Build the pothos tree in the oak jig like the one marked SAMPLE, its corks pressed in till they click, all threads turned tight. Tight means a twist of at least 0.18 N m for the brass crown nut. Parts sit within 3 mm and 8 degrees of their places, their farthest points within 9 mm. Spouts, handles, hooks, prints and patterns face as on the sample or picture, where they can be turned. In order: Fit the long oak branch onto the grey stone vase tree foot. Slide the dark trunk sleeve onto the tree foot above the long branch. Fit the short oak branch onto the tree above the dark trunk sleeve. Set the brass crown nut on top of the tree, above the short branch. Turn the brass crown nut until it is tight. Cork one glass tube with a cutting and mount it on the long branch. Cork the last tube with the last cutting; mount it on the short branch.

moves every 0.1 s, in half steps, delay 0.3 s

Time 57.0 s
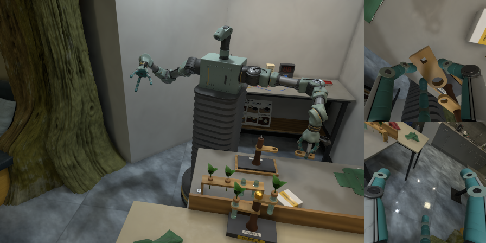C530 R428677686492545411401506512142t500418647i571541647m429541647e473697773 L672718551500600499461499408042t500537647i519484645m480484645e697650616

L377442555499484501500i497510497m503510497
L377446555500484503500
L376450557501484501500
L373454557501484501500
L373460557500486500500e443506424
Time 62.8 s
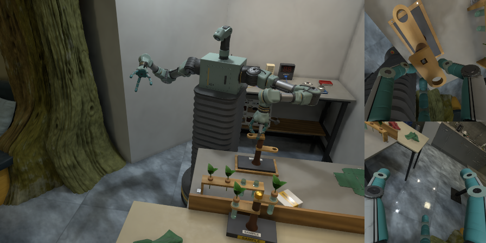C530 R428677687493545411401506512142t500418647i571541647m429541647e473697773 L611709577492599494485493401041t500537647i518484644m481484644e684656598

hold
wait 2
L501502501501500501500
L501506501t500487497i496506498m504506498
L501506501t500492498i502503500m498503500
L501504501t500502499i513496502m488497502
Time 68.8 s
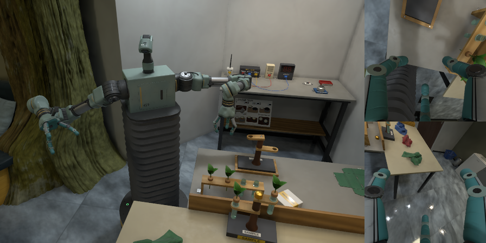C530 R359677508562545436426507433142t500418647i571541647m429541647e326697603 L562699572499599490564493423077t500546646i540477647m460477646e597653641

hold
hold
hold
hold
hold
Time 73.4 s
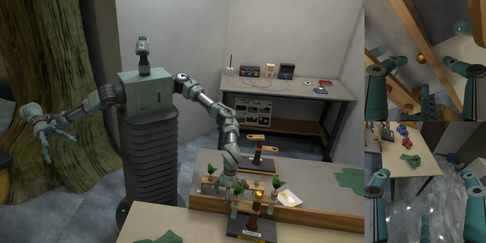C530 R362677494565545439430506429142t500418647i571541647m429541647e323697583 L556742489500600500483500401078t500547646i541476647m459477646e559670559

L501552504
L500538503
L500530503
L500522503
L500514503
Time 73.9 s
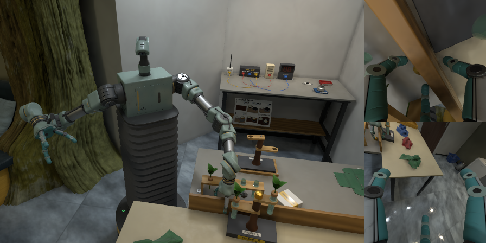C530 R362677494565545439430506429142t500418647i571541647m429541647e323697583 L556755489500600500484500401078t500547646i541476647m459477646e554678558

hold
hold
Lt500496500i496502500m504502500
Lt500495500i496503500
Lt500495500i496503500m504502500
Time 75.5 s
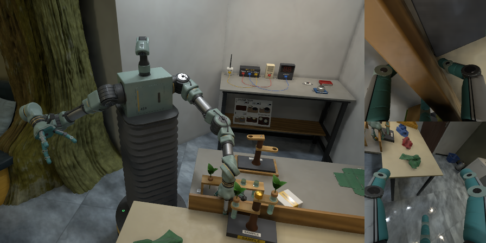C530 R362677494565545439430506429142t500418647i571541647m429541647e323697583 L556759489500600500484500401055t500538647i530483647m470483647e552680557

Li496503500m504502500
Li496503500m504502500
Li495503500m504502500
Lt500498499i498501499m502501499
Lt500494499i494503497m506503498
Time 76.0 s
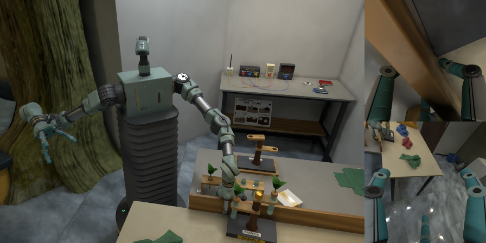C530 R362677494565545439430506429142t500418647i571541647m429541647e323697583 L556759489500600500484500401046t500539647i523487647m476486647e552680557

Lt500491498i490505495m510505496
Lt500490498i488506495m512506495
Lm512505495
Li488502496
Lm512502496
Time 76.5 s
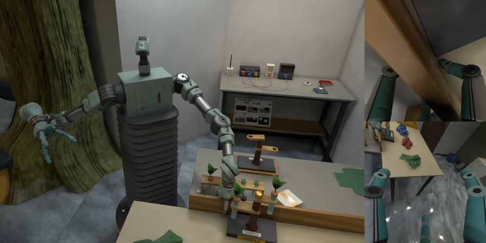C530 R362677494565545439430506429142t500418647i571541647m429541647e323697583 L556759489500600500484500401042t500536646i522489646m477488646e552680557

Li488500496m512501496
hold
Li487500496m513501496
hold
Lt500494498i487500496
hold
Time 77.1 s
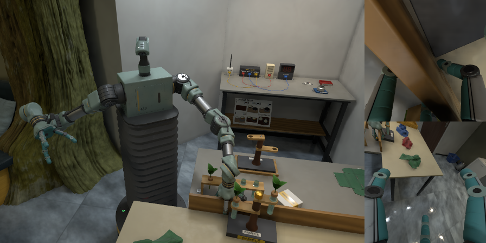C530 R362677494565545439430506429142t500418647i571541647m429541647e323697583 L556759488500600499483499401039t500535646i521491646m477490646e552680557

Lm513502495
hold
Lm514501495
hold
hold
Li487500495m513501495
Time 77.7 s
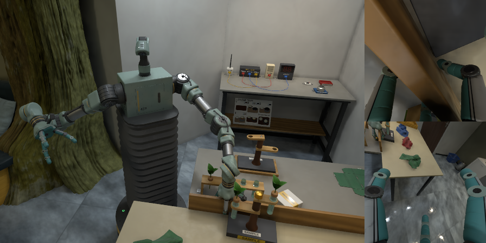C530 R362677494565545439430506429142t500418647i571541647m429541647e323697583 L556759488500600499484499401039t500535646i521490646m477490646e552680557

Lt500494498
hold
Li486500495
hold
Lt500495499
Li487500496
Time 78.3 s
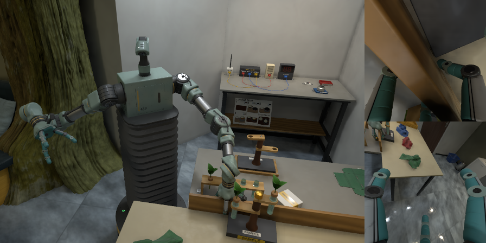C530 R362677494565545439430506429142t500418647i571541647m429541647e323697583 L556759488500600499484499401039t500535646i521490646m478489646e552680557

Lm514501496
hold
Li487501495m514501495
Li486501495
hold
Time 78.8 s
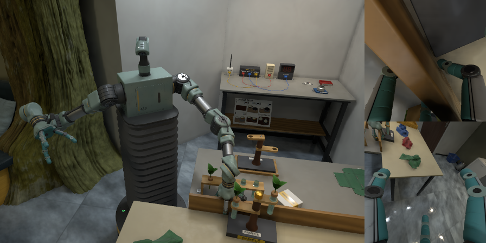C530 R362677494565545439430506429142t500418647i571541647m429541647e323697583 L556759488500600500484500401040t500535646i521489646m477489646e552680557

Li487501495m513501495
hold
Lm514501495
hold
hold
hold
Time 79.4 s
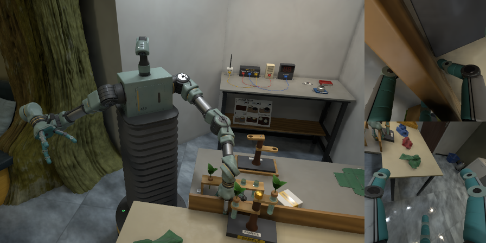C530 R362677494565545439430506429142t500418647i571541647m429541647e323697583 L556759488500600500484500401041t500535646i521489646m477488646e552680557

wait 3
L501484507
L501468507
L501442507
L501420507
L501402507
L501394507
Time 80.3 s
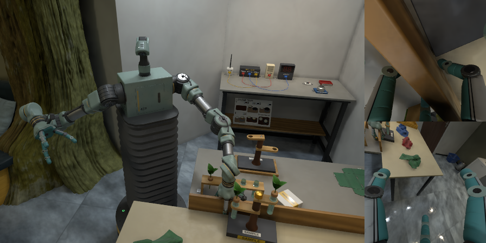C530 R362677494565545439430506429142t500418647i571541647m429541647e323697583 L556758488500600500484500401041t500536646i521489646m478487646e553680557

L503390506e523446503
L506390508500496500500
L521392518500486500500
L538396530500474500500t500494498i489505495m511506495
L548414534500464500500m511506496
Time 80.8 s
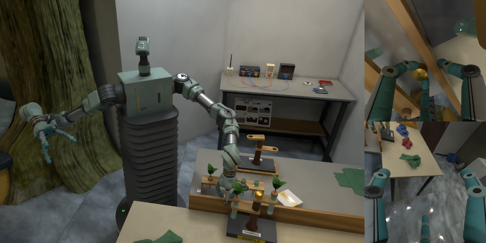C530 R362677494565545439430506429142t500418647i571541647m429541647e323697583 L556741488500600499483499401041t500536646i521489646m478487646e559670559

L548432537500456500500i489505495
L544450535500452500500
L540460534500450500500
L537468531500452500500
L534472531500452500500
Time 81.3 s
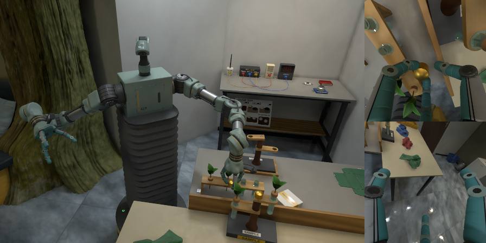C530 R363677494565545439430506429142t500418647i571541647m429541647e323697583 L562722493501600499501499400034t500528644i521492645m477491646e567660564

L531474531500452500500
L530476530500450500500
L530476530500450500500
L531478531500450500500
L530478532500450500500
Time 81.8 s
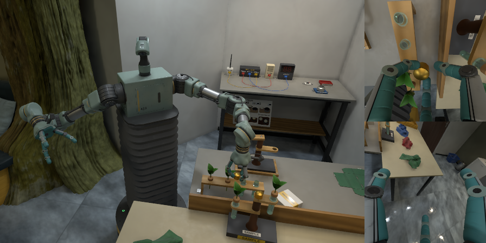C530 R362677494565545439430506429142t500418647i571541647m429541647e323697583 L570716499501600499535499406034t500528644i522492645m478491646e572657570

L530478532500452500500
L530478532500452500500
L530478532499452501500
L530480532499450501500
L528480534500450500500
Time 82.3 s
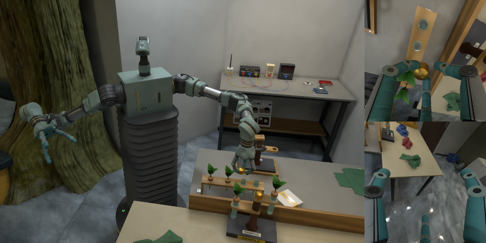C530 R362677494565545439430506429142t500418647i571541647m429541647e323697583 L576712505501600500565499424034t500528644i522492645m478491646e576656576

L528482534500450500500
L527480535500452500500
L527480535500452500500
L528482537500452500500
L527482535500450500500
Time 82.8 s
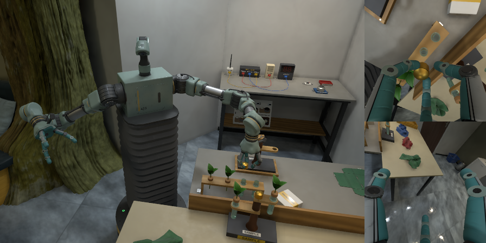C530 R363677494565545439430506429142t500418647i571541647m429541647e323697583 L582709511501600500587499451034t500528644i522492645m478491646e580655582

L527482535500450500500
L527482535500450500500
L525484537500450500500e510508524
L525484537500452500500
L524484538500452500500
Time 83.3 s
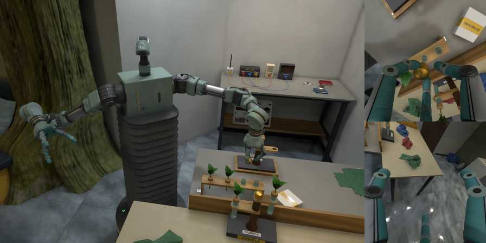C530 R363677494565545439430506429142t500418647i571541647m429541647e323697583 L587705517501600500599499484034t500528644i522492645m478491646e583654588

L524484538500452500500
L524484538500450500500
L524484538500450500500
L524484538500450500500
L523484540500452500500
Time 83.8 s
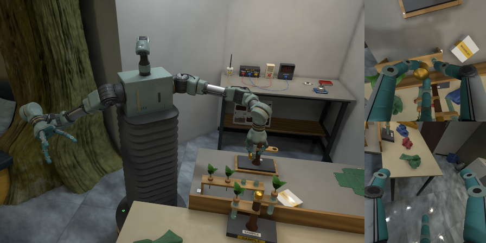C530 R363677494565545439430506429142t500418647i571541647m429541647e323697583 L592703524501600500599499515034t500528644i522492645m478491646e586655594

L523484540499452501500e510492530
L523486540500452500500e510486530
L521486541500450500500e509490534
L521486541500450500500
L521484541500450500500
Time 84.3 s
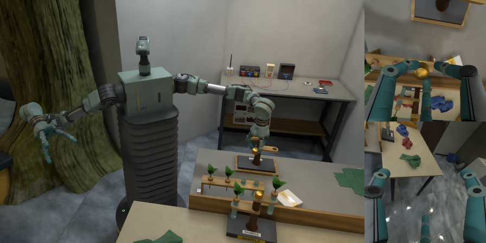C530 R363677494565545439430506429142t500418647i571541647m429541647e323697583 L598700532501600501586499551034t500528644i522492645m478491646e588655600

L521486541500450500500
L518488541500452500500
L518488541500452500500e506494534
L518488541500452500500e506490534
L520488542500450500500
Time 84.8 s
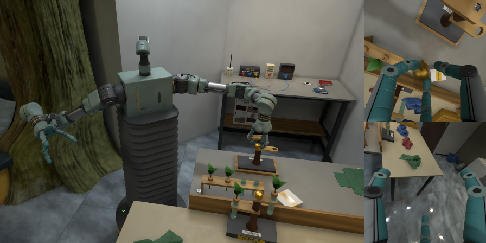C530 R363677494565545439430506429142t500418647i571541647m429541647e323697583 L602698539501600501566499575034t500528644i522492645m478491646e590654607

L517488542500450500500
L517488542500450500500
L517488542500452500500
L517490545500452500500
L517490545500452500500
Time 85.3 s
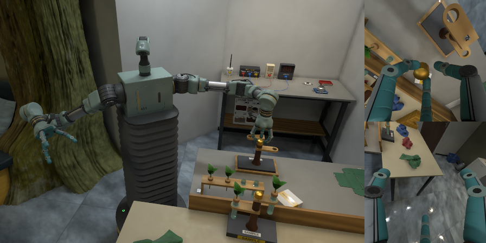C530 R363677494565545439430506429142t500418647i571541647m429541647e323697583 L606696548500600501533499594034t500528644i522492645m478491646e591653614

L517490548499450501500e503494540
L517490551500450500500
L517492559500450500500
L517494568500452500500
L520500579499456499500
